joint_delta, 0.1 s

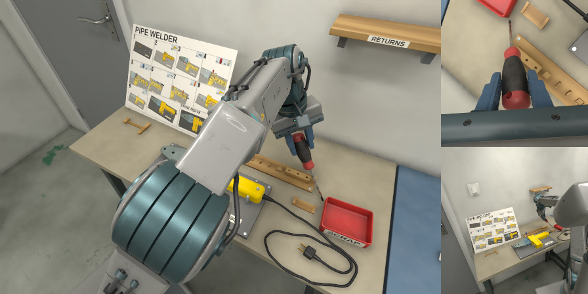R joints 33 27 49 80 -42 80 -32, 614 -68 123, 16 -33 -93, -76 56 -33, 34. Torso joints 253. Camera 192 -193 567, 49 46 -74, 67 -74 -3

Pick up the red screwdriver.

R485515500432599535665498
